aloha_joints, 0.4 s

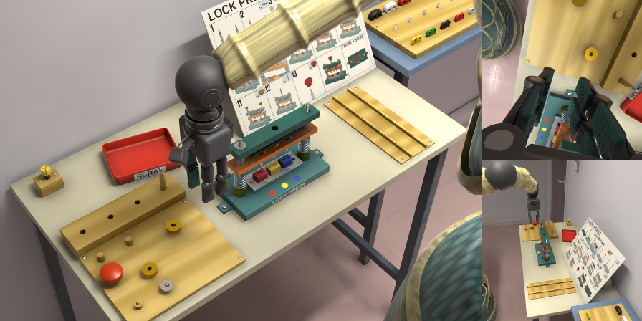R joints 120 24 60 111 111 67 -15, 648 14 160, 0 -1 -100, 100 1 0, 32. Torso joints 575. Base. Camera -97 509 1117, 56 -43 -71, -61 -80 0
[2.094, 0.423, 1.052, 1.940, 1.940, 1.166, -0.264, 0.29, 0.575, 0.000, 0.000, 0.000]

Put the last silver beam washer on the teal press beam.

[2.040, 0.270, 1.059, 1.933, 1.903, 1.088, -0.116, 0.29, 0.575, 0.000, 0.000, 0.000]
